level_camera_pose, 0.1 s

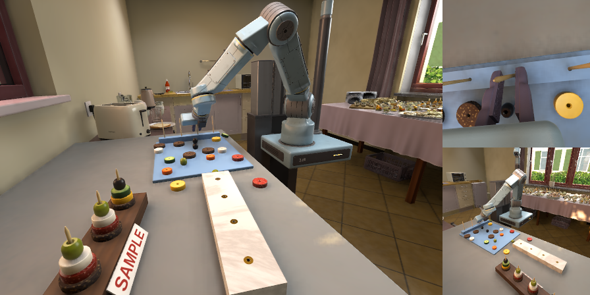R -107 206 890, -20 75 63, 95 -1 32, 14. Camera 269, -1 32 95, 100 4 0
R473552473480575563595499532014

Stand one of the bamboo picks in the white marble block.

R473552473479575563595499532002
